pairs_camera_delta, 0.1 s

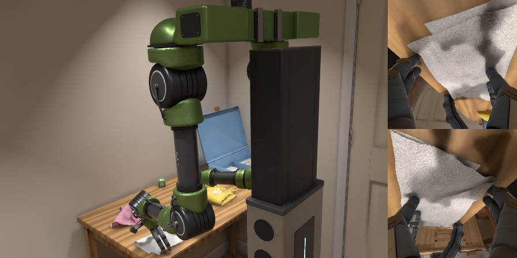R -61 433 1465, -3 99 -10, 94 0 -35, 115, tips 0 -69 145, 12 64 146, -12 63 147. L -133 456 1386, 38 87 32, -40 -16 90, 116, tips 0 70 145, 12 -64 146, -12 -64 147. Base. Camera 782, -5 -97 -24

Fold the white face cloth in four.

R: position x=+0 y=+1 z=+0 rotation rx=+0.0 ry=+0.1 rz=-0.2 grip=-16 thumb thumb_x=+0 thumb_y=+13 thumb_z=+2 index index_x=+0 index_y=-7 index_z=+1 middle middle_x=+0 middle_y=-8 middle_z=+2 | L: position x=+1 y=+1 z=-1 rotation rx=-0.4 ry=+0.2 rz=+0.0 grip=-4 thumb thumb_x=+0 thumb_y=-3 thumb_z=+1 index index_x=+0 index_y=+0 index_z=+0 middle middle_x=+0 middle_y=+0 middle_z=+0 | base forward=+0 left=+0 turn_left=+0.0
